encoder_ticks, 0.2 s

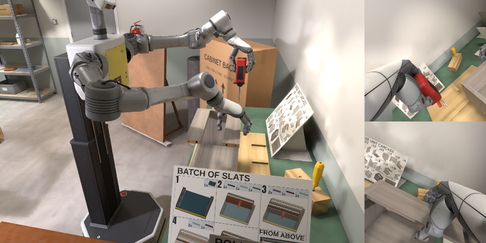R joints 66 70 -69 112 55 -54 73, 705 -255 1018, 2 22 -97, 100 -1 2, 81, tips 11 3 134, 25 99 136, 7 99 136, -11 100 132. L joints 84 38 -56 98 59 -88 63, 724 21 1175, 0 -3 -100, -98 17 0, 35, tips 14 -25 134, 20 -77 135, 6 -76 135, -12 -64 129. Torso joints 861. Base. Camera 716 -1175 1509, -20 87 -45, 98 21 -3
2794,2844,1260,3322,2675,1438,2879,81,11,3,134,25,99,136,7,99,136,-11,100,132,3004,2475,1416,3159,2723,1044,2766,35,14,-25,134,20,-77,135,6,-76,135,-12,-64,129,861,0,0,2048

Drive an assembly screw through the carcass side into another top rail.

2787,2840,1259,3321,2664,1441,2884,81,11,3,134,25,100,136,7,100,136,-11,100,132,3005,2475,1417,3159,2724,1043,2766,20,11,-75,110,21,-43,122,6,-55,127,-12,-68,131,861,0,0,2048
